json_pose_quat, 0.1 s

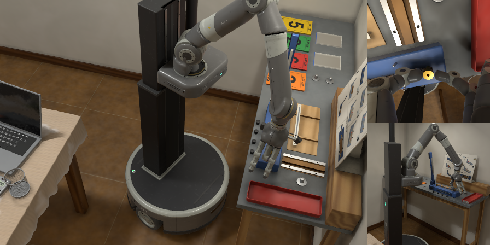R 529 -62 72, 0 0 -100, 12 -99 0, 22, tips 0 -24 158, 30 117 164, 0 22 160, -30 123 159. Base. Camera 921 -1196 1495, -40 54 -74, 79 61 2
{"arm": {"position": [0.529, -0.062, 0.072], "rotation": [0.001, -0.998, -0.060, 0.002], "gripper": 0.022, "thumb": [0.000, -0.024, 0.158], "index": [0.030, 0.117, 0.164], "middle": [0.000, 0.022, 0.160], "ring": [-0.030, 0.123, 0.159]}, "base": [0.000, 0.000, 0.000]}

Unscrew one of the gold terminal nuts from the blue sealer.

{"arm": {"position": [0.528, -0.062, 0.072], "rotation": [-0.002, -0.984, 0.176, 0.003], "gripper": 0.020, "thumb": [0.000, -0.022, 0.158], "index": [0.030, 0.124, 0.157], "middle": [0.000, 0.019, 0.160], "ring": [-0.030, 0.124, 0.158]}}
